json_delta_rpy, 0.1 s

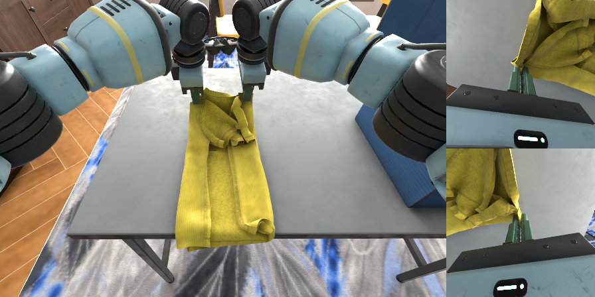R 715 -64 76, 19 0 -98, 98 7 19, 5. L 705 70 75, 20 0 -98, -98 -7 -20, 4. Base. Head 0 49. Camera 230 0 420, 65 0 -76, 0 -100 0

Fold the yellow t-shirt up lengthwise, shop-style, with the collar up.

{"right": {"grip": 0.02}, "left": {"grip": 0.02}, "base": {"forward": -1.6, "left": 0.0, "turn_left": 0.0}}
